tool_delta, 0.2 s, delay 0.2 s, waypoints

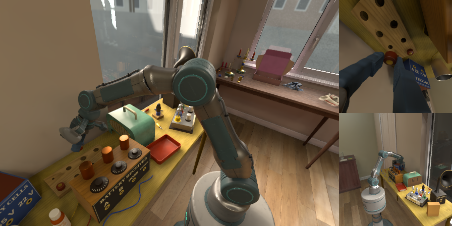R -352 520 450, -41 90 -14, 15 -8 -98, 27. Base. Camera 1645, 5 56 83, 100 -9 0

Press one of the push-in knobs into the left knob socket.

R572456416496497547473 B500501500
